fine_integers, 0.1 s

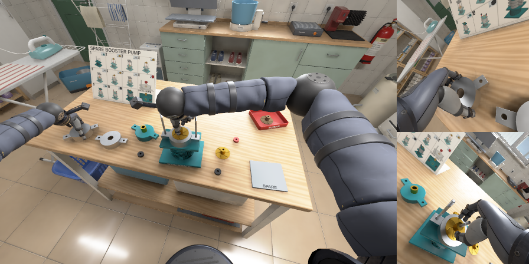R 542 17 167, 2 2 -100, 97 -23 1, 33, tips 15 22 125, 24 70 126, 7 70 125, -10 40 64, -21 40 57. L 698 492 34, -1 0 -100, -90 -44 0, 82, tips 15 0 125, 21 -97 127, 4 -97 125, -13 -94 121, -28 -95 107. Base. Head -6 48. Camera 130 -8 585, 67 -7 -74, -11 -99 0
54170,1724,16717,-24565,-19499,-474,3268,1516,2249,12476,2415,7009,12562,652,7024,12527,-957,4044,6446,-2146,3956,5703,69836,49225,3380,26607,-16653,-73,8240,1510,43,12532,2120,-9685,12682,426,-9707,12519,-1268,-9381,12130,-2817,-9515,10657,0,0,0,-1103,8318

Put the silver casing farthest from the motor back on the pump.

54141,1559,20658,-24582,-19589,-176,3239,1541,2229,12479,2413,7016,12560,648,7018,12524,-959,3986,6627,-2134,4004,5819,69272,47840,7298,26230,-17266,-25,6765,1533,-2933,12480,2020,-8381,12868,410,-8335,12495,-1242,-9178,12140,-2818,-9567,10657,9,0,2,-1096,8316
